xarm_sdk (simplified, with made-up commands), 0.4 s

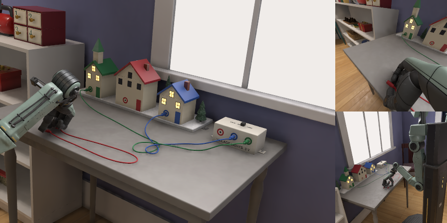R 329 172 790, -39 25 -89, 74 66 -14, 10, tips 22 36 128, 23 78 130, 8 52 90, -13 49 80. Base. Camera -141 -1081 1347, 59 73 -33, 79 -60 9
arm.set_servo_cartesian([328.9, 171.6, 789.5, -171.1, -25.8, 127.6])
arm.set_gripper_position(75)
arm.move_thumb(22.4, 35.7, 128.3)
arm.move_index(23.5, 77.6, 130.3)
arm.move_middle(7.7, 52.4, 89.7)
arm.move_ring(-13.5, 48.6, 79.5)
base.move(0.0, 0.0, 0.0)

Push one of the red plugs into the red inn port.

arm.set_servo_cartesian([321.6, 168.7, 779.4, -171.2, -25.8, 127.5])
arm.move_thumb(22.4, 36.1, 128.3)
arm.move_index(23.4, 77.5, 130.2)
arm.move_middle(7.4, 52.8, 89.1)
arm.move_ring(-13.5, 48.6, 79.4)
